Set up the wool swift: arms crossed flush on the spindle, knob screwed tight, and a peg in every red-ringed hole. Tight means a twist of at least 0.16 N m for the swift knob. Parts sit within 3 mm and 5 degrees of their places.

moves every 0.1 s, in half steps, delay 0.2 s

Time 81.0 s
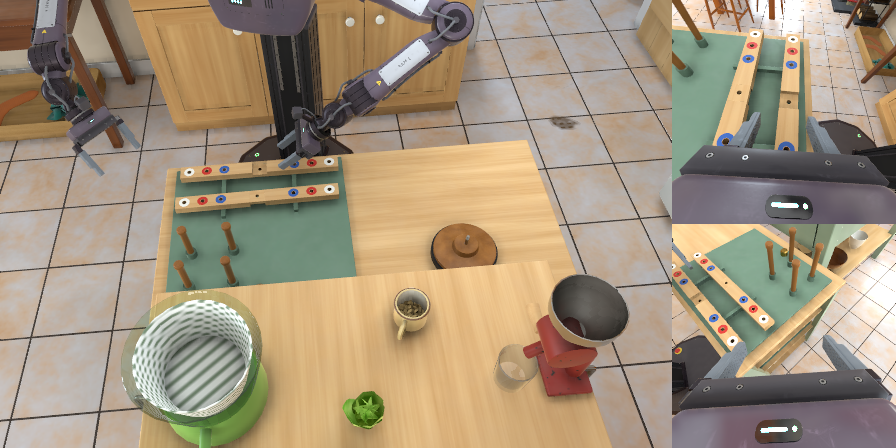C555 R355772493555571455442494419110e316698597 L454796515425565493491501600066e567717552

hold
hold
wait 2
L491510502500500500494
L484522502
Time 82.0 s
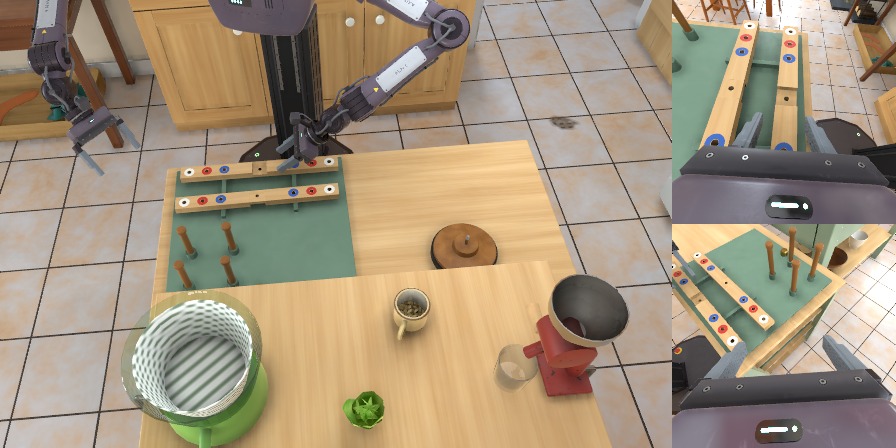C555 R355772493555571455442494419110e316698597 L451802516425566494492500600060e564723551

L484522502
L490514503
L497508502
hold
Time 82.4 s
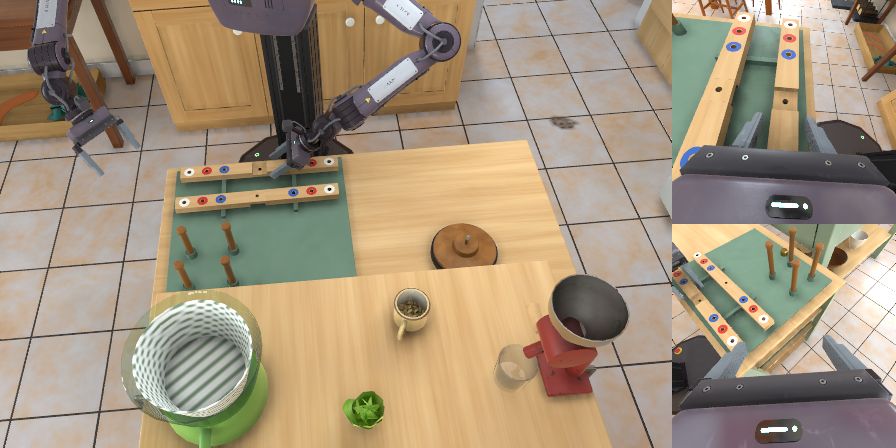C555 R355772493555571455442494419110e316698597 L446808517425566494492500600060e560730550

hold
L500498503498500501460
L501498502498500501460
L501500502500500500460
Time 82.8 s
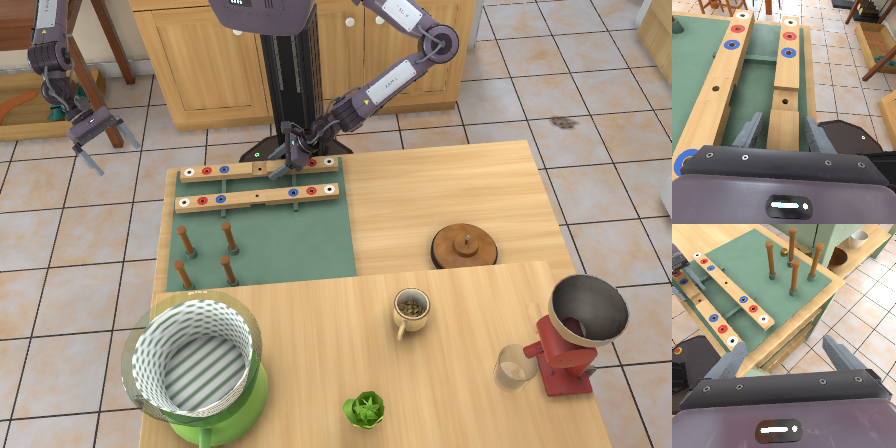C555 R355772493555571455442494419110e316698597 L445809517425566494492500600060e559731550

hold
hold
L501498502500500500460
L501498502500500500490
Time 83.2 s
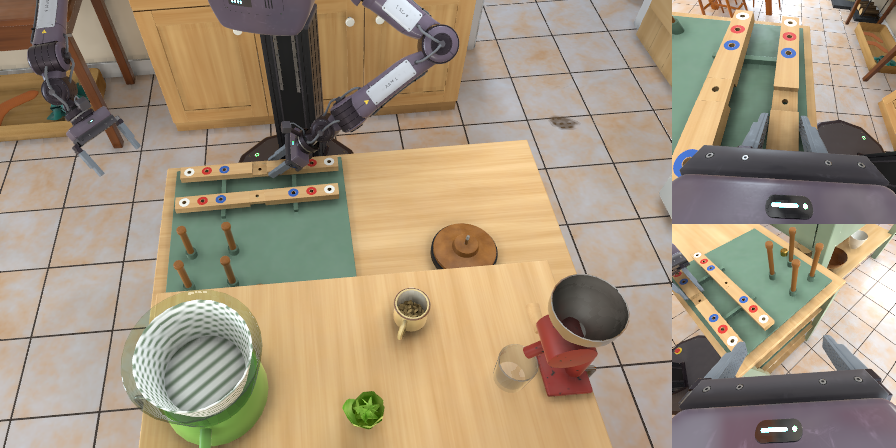C555 R355772493555571455442494419110e316698597 L445809517425566494492500600040e559731550

L501498502500500500490
L501498502500500500490
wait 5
L501480502
L503458500
L511436491
L522426480500496503500
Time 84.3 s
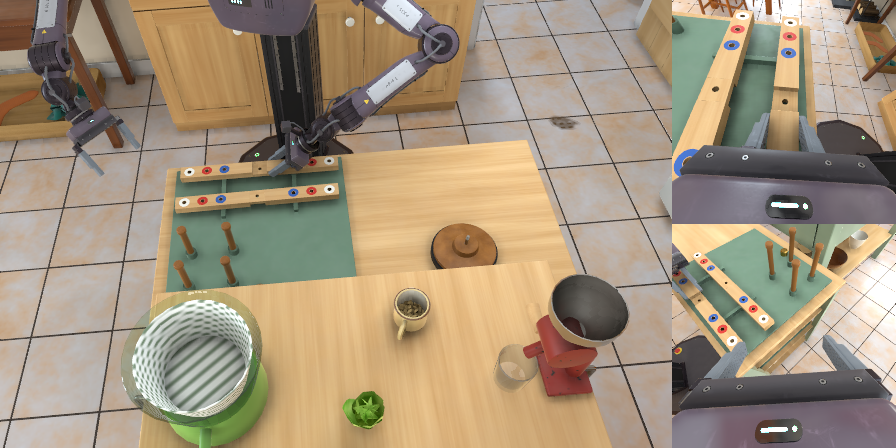C555 R355772493555571455442494419110e316698597 L445808517425566494492500600039e560730550

L546442458500492503500
L567468436501488502500
L579486426500486500500
L582494427498484501500
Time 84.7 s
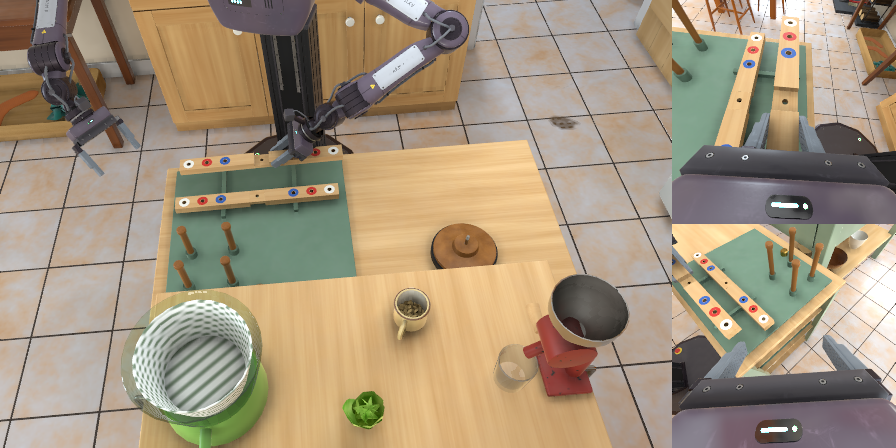C555 R354772493555571455442494419110e316698597 L450794512425566492489500599039e565720550

L582498429498484501500
L584498433500484500500
L587496436500484500500
L589496439500484500500
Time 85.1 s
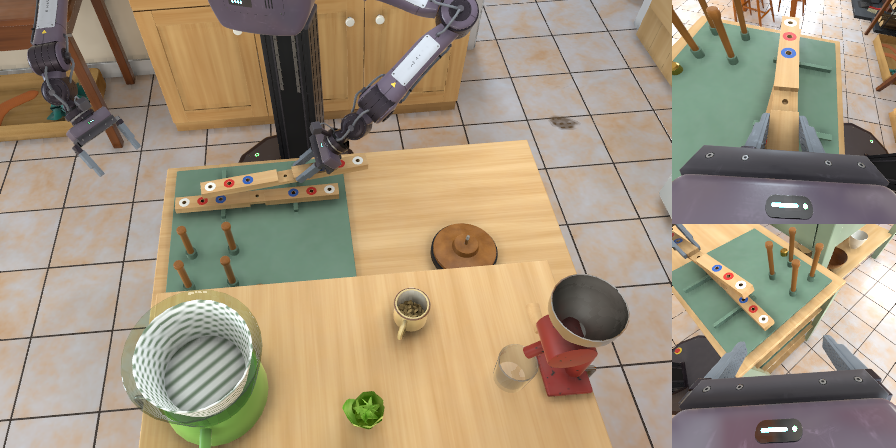C555 R355772493555571455442494419110e316698597 L468793495426565483478500597039e569711552

L591496440500482500500
L593496444499482498500
L594498448497484500500
L598496453498484501500
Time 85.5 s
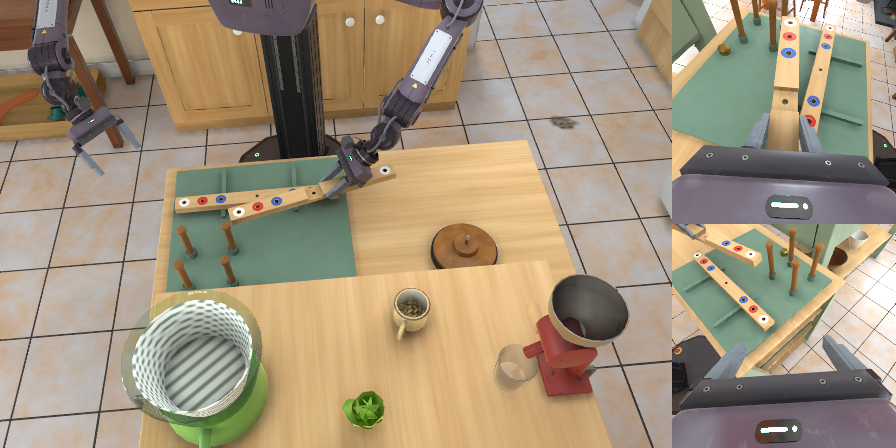C555 R355772493555571455442494419110e316698597 L488792481429566474465499594039e571704554

L599496457500482500500
L601496460500482500500
L599496464500482500500
L603496469500482500500
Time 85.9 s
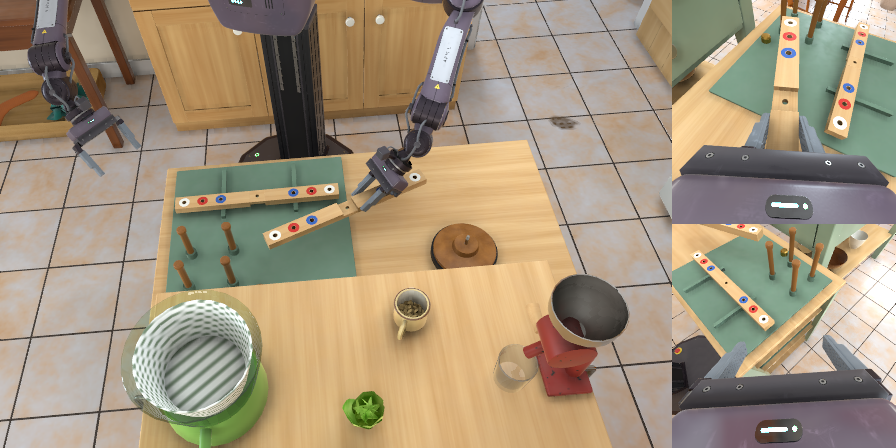C555 R355772493555571455442494419110e316698597 L510792470433566465454500589039e572700555

L605494475500482500500
L605496480499482498500
L606496485499482498500
L607496489500482500500
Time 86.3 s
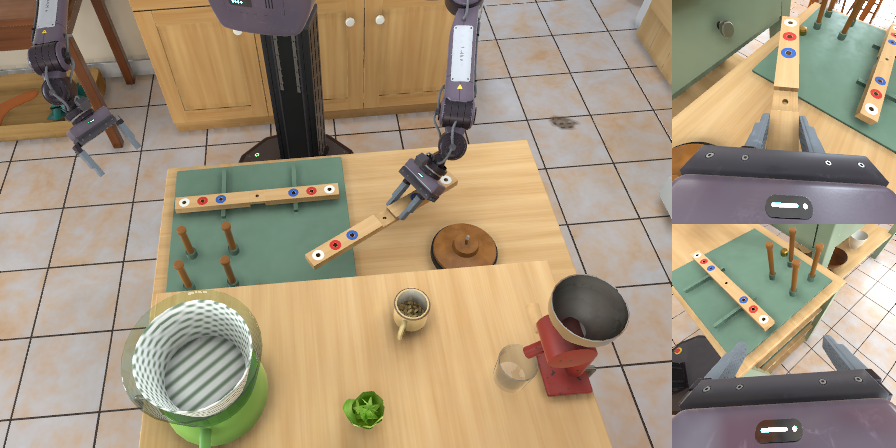C555 R355772493555571455442494419110e316698597 L533792462438566457442499581039e572698556

L602494493498482501500
L594494496498484501500
L581494499499486498500
L564496500499488498500
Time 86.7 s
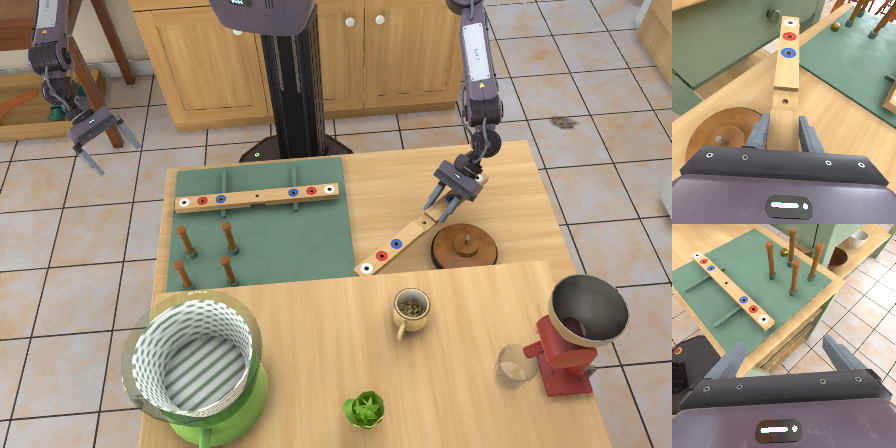C555 R355772493555571455442494419110e316698597 L556791459445565448431499573039e572698556

L542496502500492500500
L525496503500496500500
L511494501
hold
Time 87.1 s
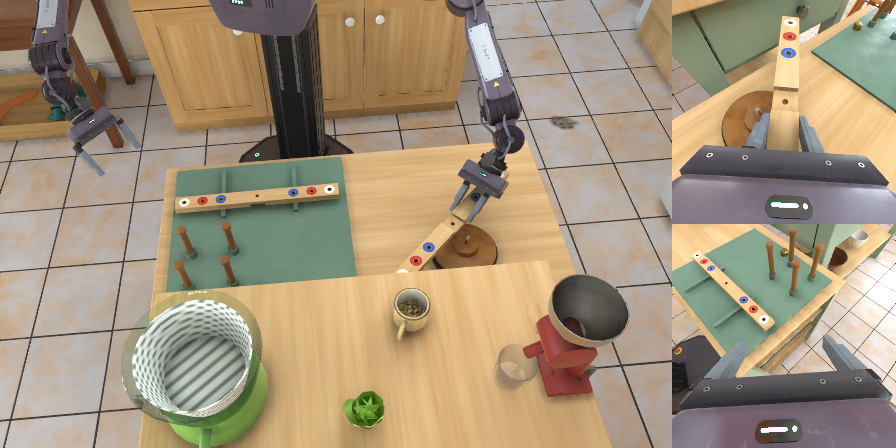C555 R355772493555571455442494419110e316698597 L571791459450566444425500566039e572699556

hold
hold
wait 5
L495494504
hold
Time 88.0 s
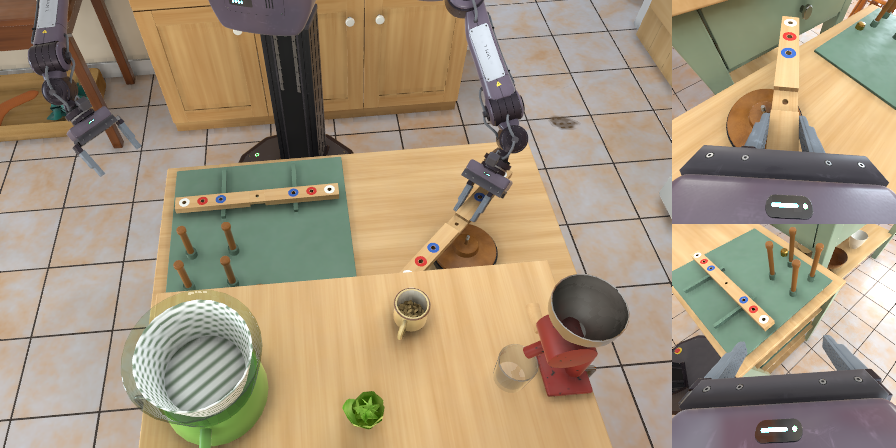C555 R355772493555571455442494419110e316698597 L573791458450566444425500566039e572700556

hold
L498496504498500501500
hold
L500496503
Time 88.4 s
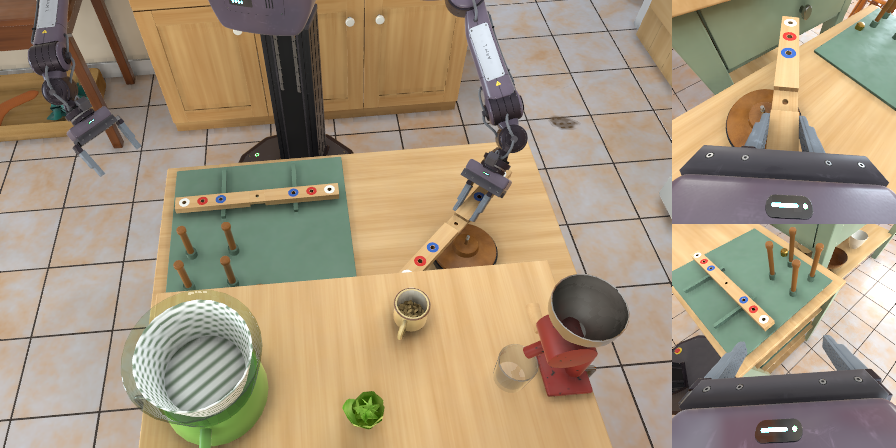C555 R355772493555571455442494419110e316698597 L572791458450566444425500566039e572699556

L509496495
L520496484
L528498478
L530500476500498500500
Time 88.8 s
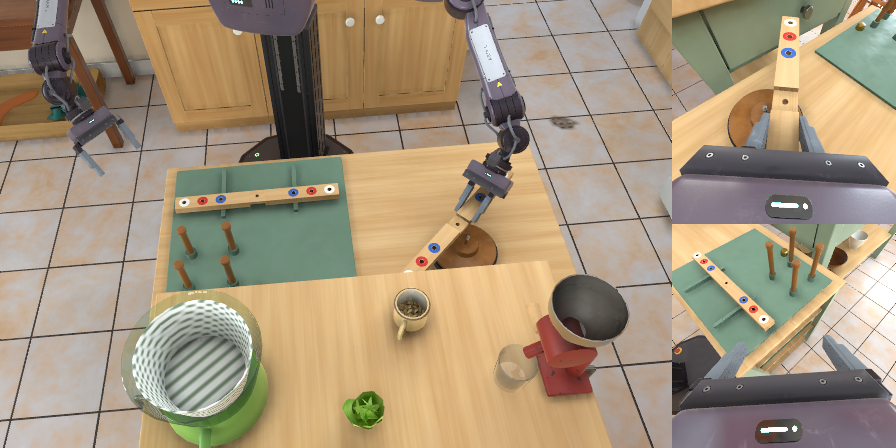C555 R355772493555571455442494419110e316698597 L574791457450566443425500566039e572700556

L520504484
L508508494
L500512500
L500514503
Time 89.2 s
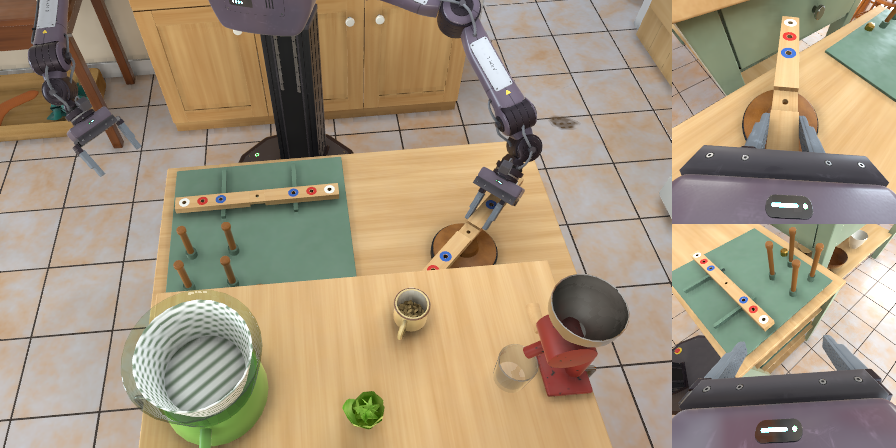C555 R355772492555571455442494419110e316698597 L580792453450566443424500566039e569708550

L500510503
hold
hold
hold
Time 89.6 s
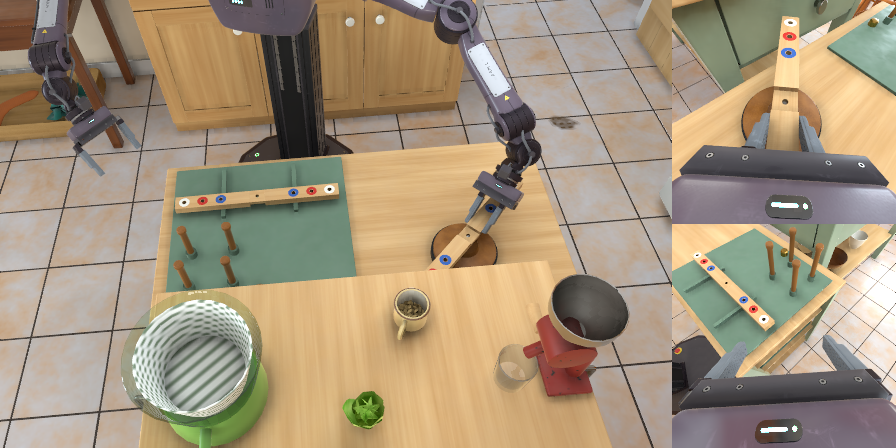C555 R355772493555571455442494419110e316698597 L580795452451566443424500565039e567711548

L498506504
L498516504
L497522502
L497522502
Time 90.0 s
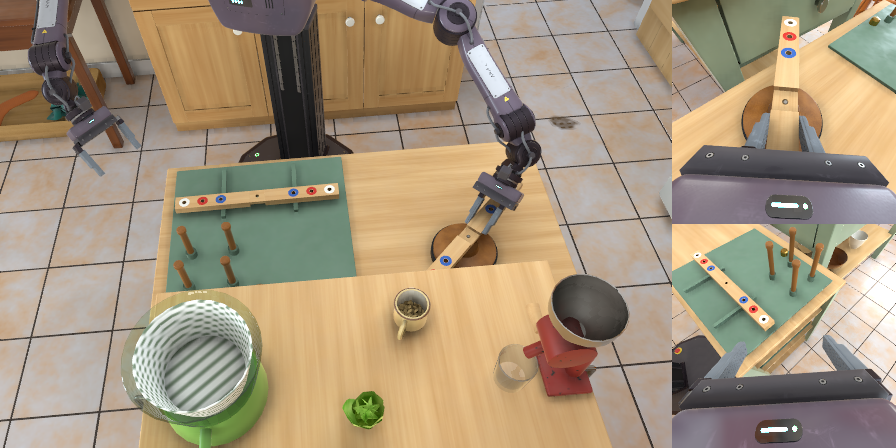C555 R355772493555571455442494419110e316698597 L580797452451566443424500565039e566712547

L497518502
L498510501497500500520
hold
L497500502500500500500
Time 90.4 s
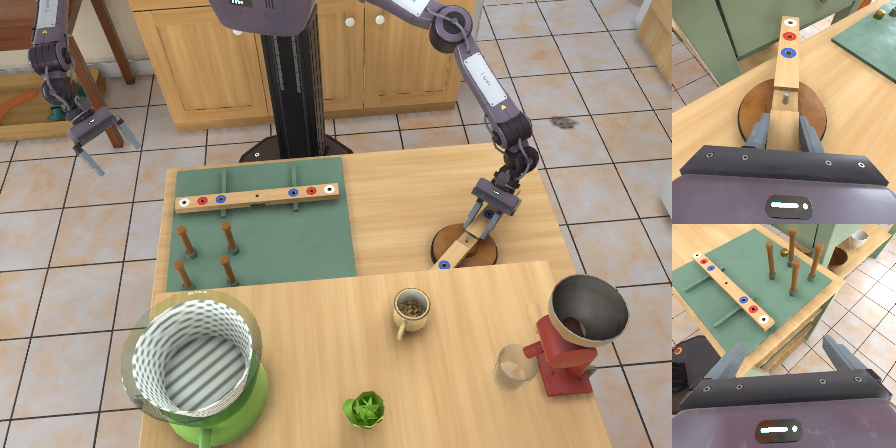C555 R355772493555571455442494419110e316698597 L580802452451566443424500565039e564716545

hold
hold
hold
L498496504
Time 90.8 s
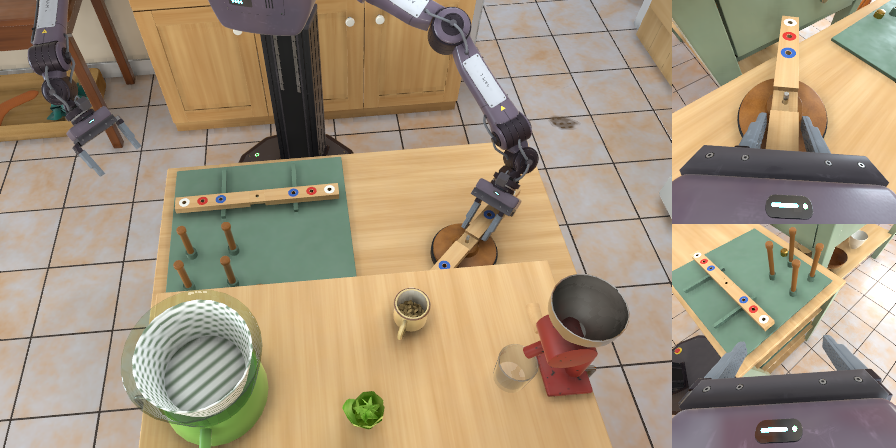C555 R355772493555571455442494419110e316698597 L580802452451566443424500566056e563716544

hold
hold
hold
L505482509
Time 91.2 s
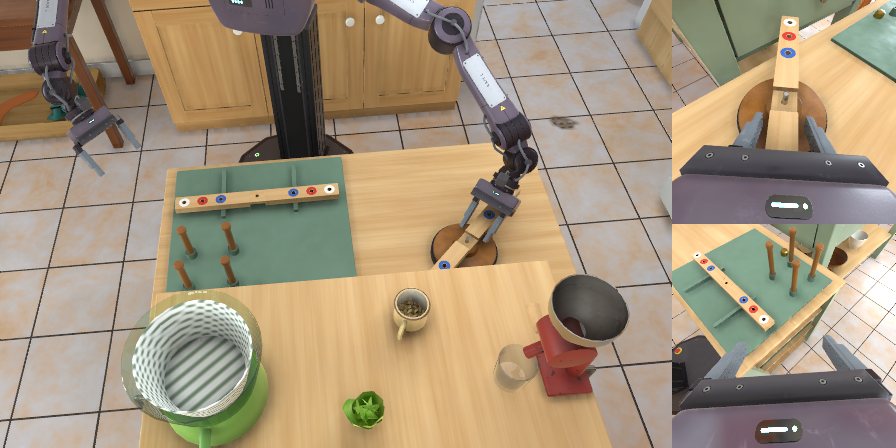C555 R355772493555571455442494419110e316698597 L580802452451566443424500565059e564716544

L508464517
L514442530
L505432542499504498506
L472456555498516494500
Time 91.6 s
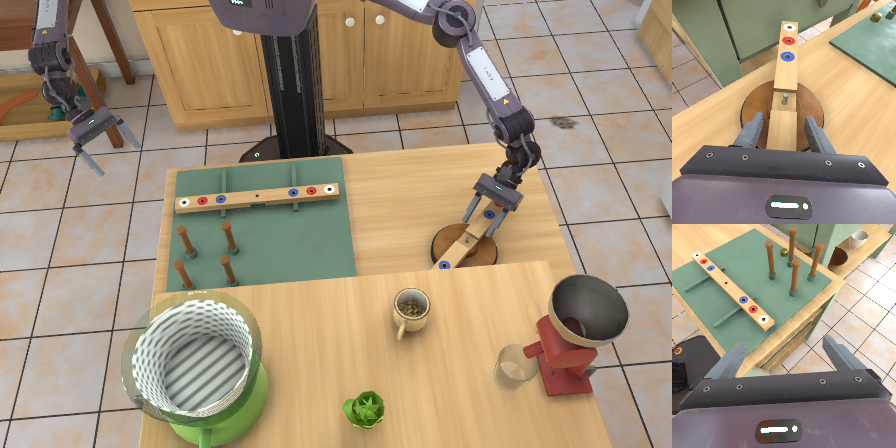C555 R355772492555571455442494419110e316698597 L581797454451566443424500565059e566713547

L432492565499526493500
L413516567499528493500
L410524564498528494500
L409526562499528496500
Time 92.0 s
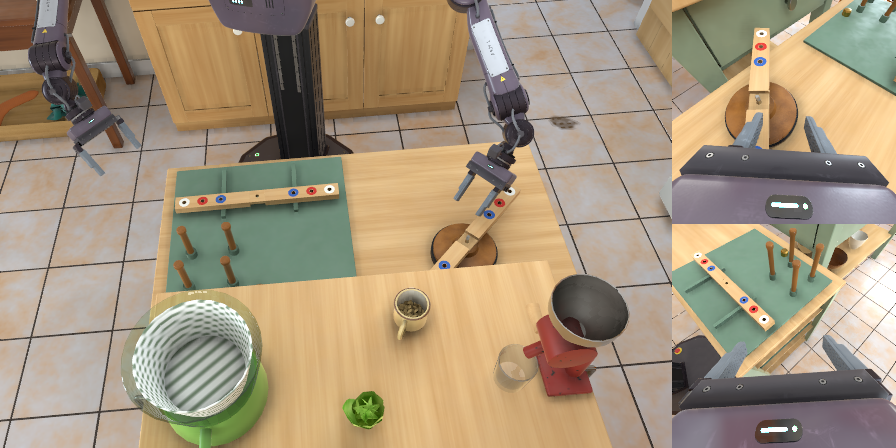C555 R355771493555571455442493419110e316698597 L573791466447568450434504575063e572697557

L409524560501528494500
L410524557501528494500e501492504
L406520552499526496500
L404516546500524497500
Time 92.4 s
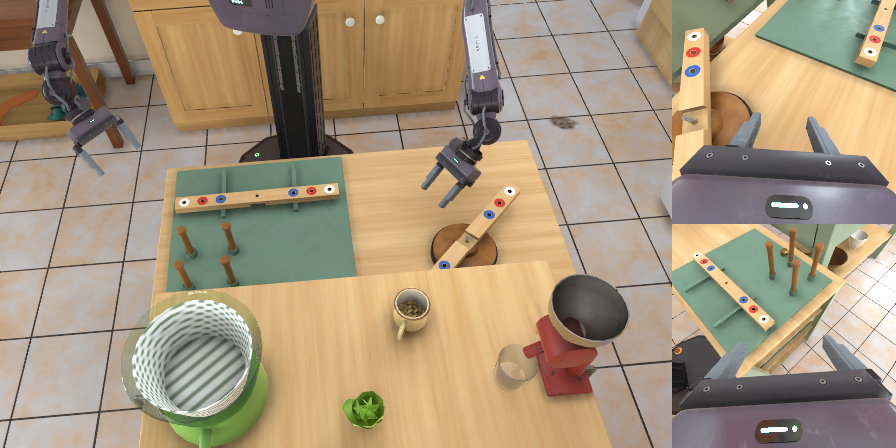C555 R355772493555571455442494419110e316698597 L553797479440570461451507587065e572689557

L404516546503522498500
L400514539502520499500
L399512534502520499500
L398508530501520502500
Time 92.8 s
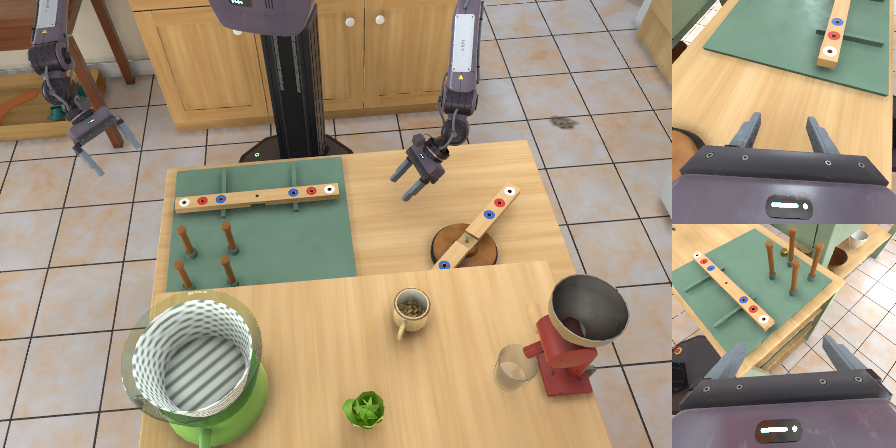C555 R355772493555571455442494419110e316698597 L531801489436572473468507594065e572689558

L396504527502516503500
L395500520502514503500
L396498514502512506500
L394494508503510507500
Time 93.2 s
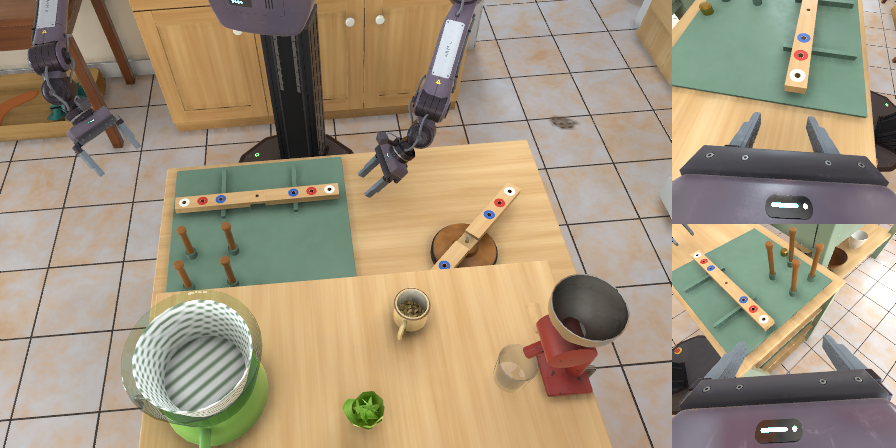C555 R355772493555571455442494419110e316698597 L508803495432572483481505598065e573695557

L394490502502510509500
L395486494500508510500
L397484490502504512500
L402482489502502512500e469564474
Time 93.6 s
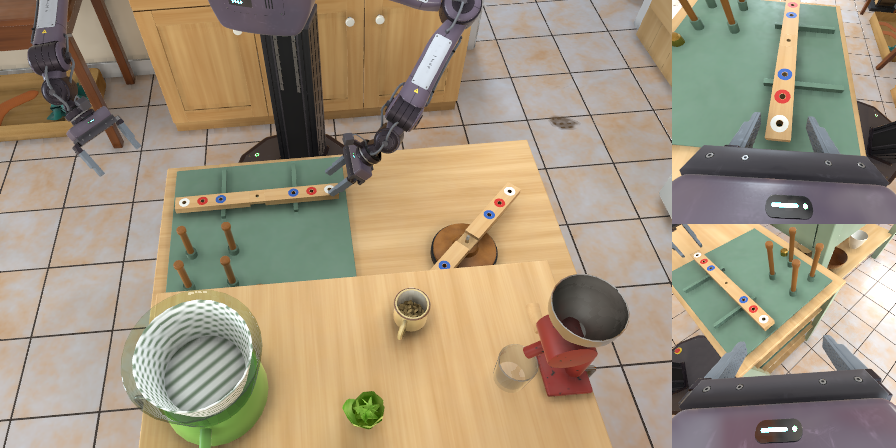C555 R355772493555571455442494419110e316698597 L485802496427568489489503599065e571709556

L409484488502502512500e468556472
L424486489502502509500
L440486489501500507500
L459490494499500506500
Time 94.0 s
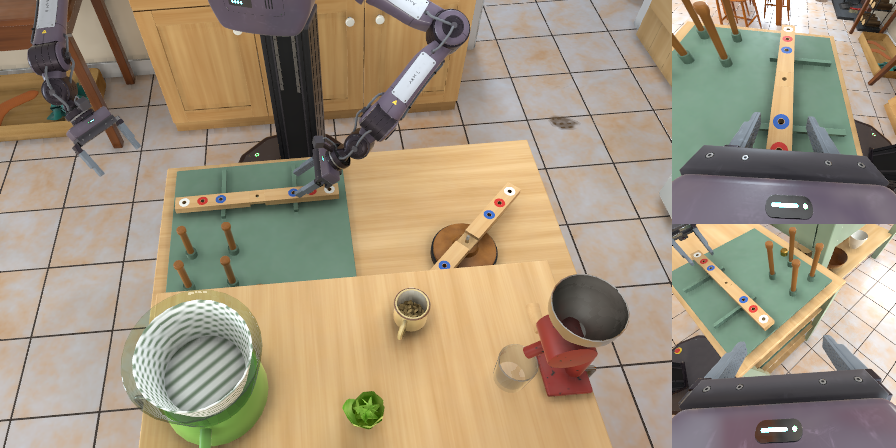C555 R355772493555571455442494419110e316698597 L463799493421561492491501600065e564723551

L475494497
L490496497
L498498501501500502500
hold
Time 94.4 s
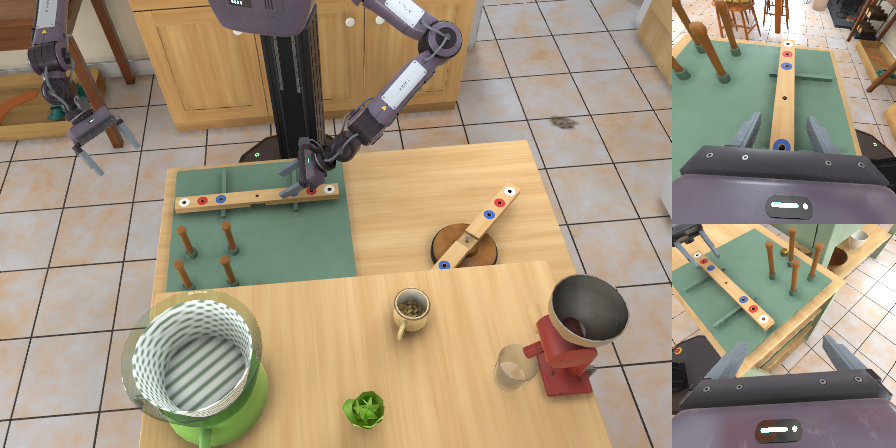C555 R355772493555571455442494419110e316698597 L455797491419559492491501600065e560729548

hold
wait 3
L504500499
hold
L503500500
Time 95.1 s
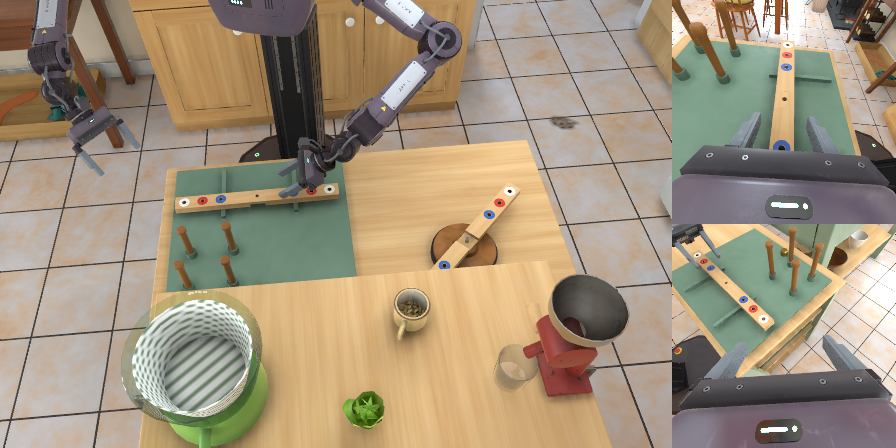C555 R355772493555571455442494419110e316698597 L455797491419558493491500600065e560729548

hold
hold
L491510502500500500494
L483522501
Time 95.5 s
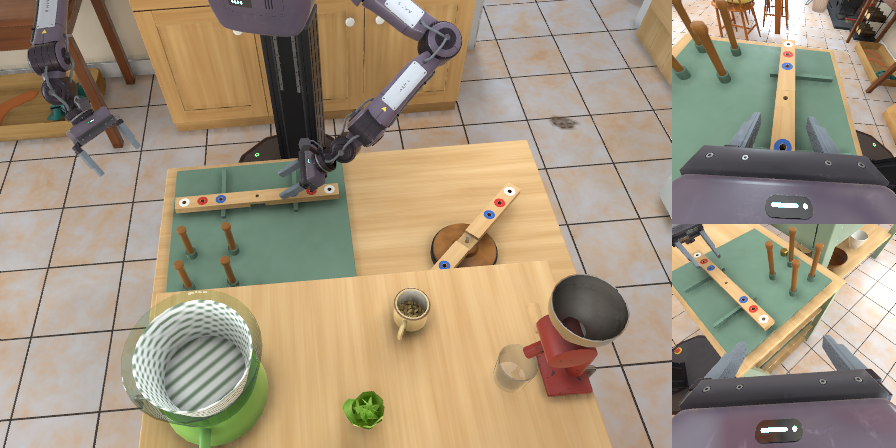C555 R355772493555571455442494419110e316698597 L455797491419558493491500600065e560729548

L477528500
L474532500
L472532500
L474528500
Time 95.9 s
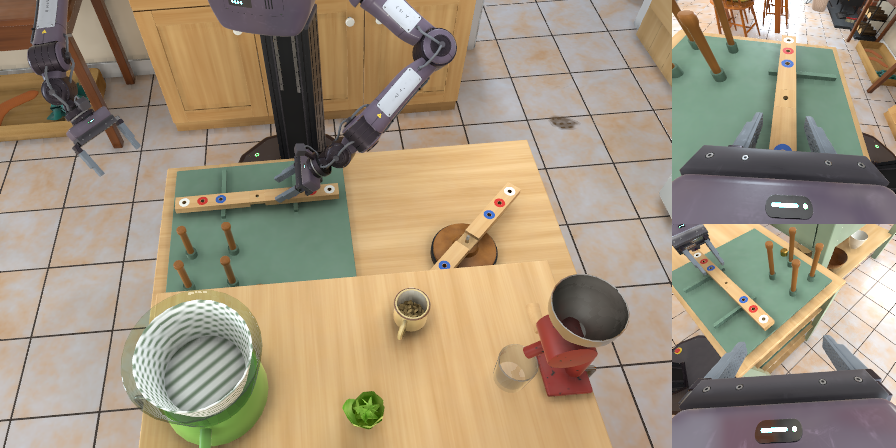C555 R355772493555571455442494419110e316698597 L451803491419558493491500600059e557732547

L483522501
L488514502
L496506501
hold
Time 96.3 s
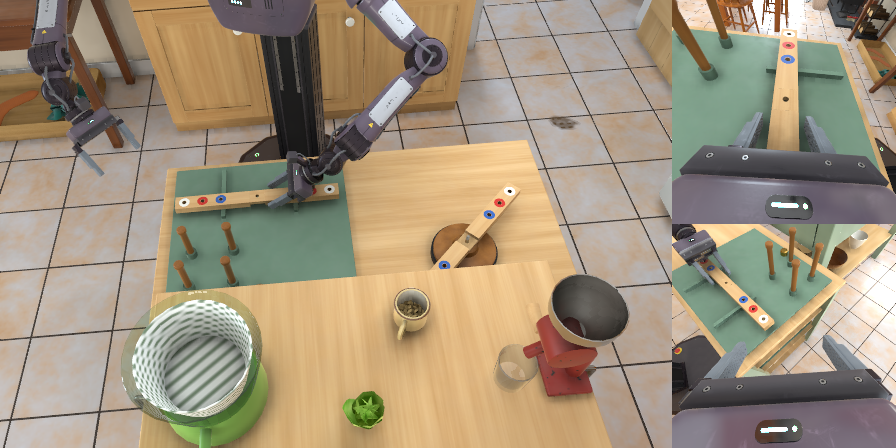C555 R355772493555571455442494419110e316698597 L446809490419558493491500600059e552738545

hold
L501498502498500501460
L501498502498500501460
L501500502500500500460
hold
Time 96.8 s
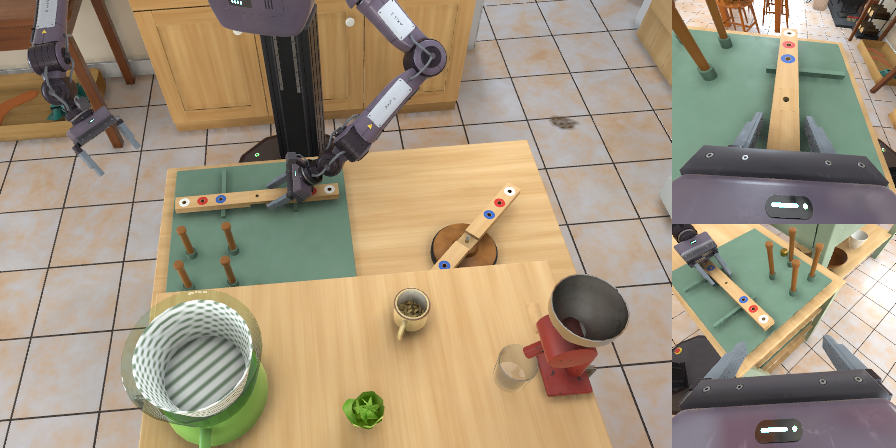C555 R355772493555571455442494419110e316698597 L446809490419558492491500600059e551738545

L501498502500500500460
L501498502500500500490
L501498502500500500490
L501498502500498500490
hold
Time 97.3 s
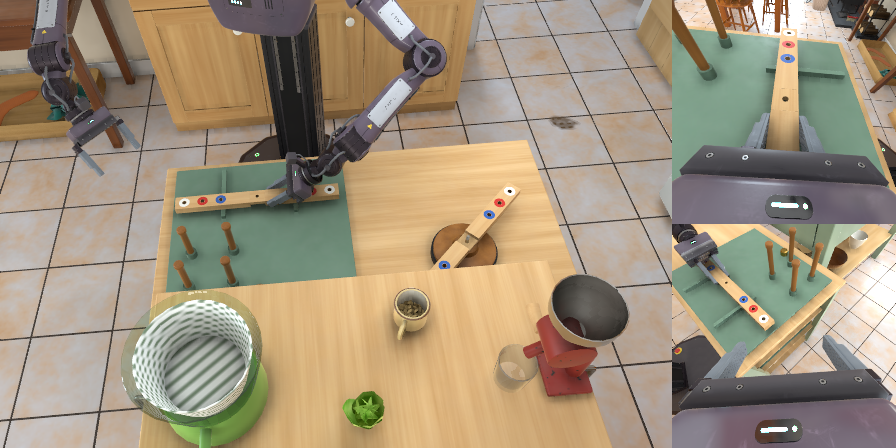C555 R355772493555571455442494419110e316698597 L446809490419558493491500600039e551739545

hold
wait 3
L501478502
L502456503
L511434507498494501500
